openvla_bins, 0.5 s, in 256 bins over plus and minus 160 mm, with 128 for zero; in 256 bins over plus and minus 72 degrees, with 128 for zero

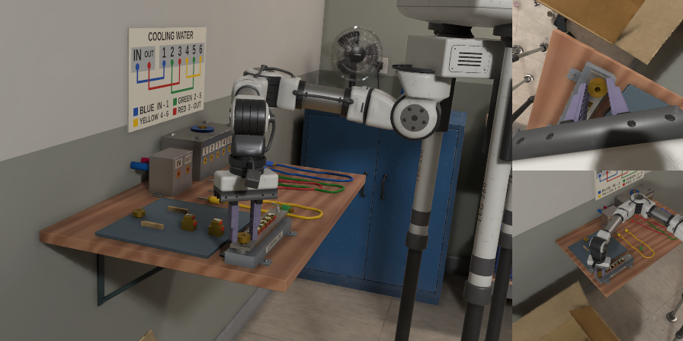R -24 120 1158, -5 97 25, -93 4 -36, 29. Base. Camera 470, 6 -97 -25

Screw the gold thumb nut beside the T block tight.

128 128 128 134 31 102 101 128 128 128
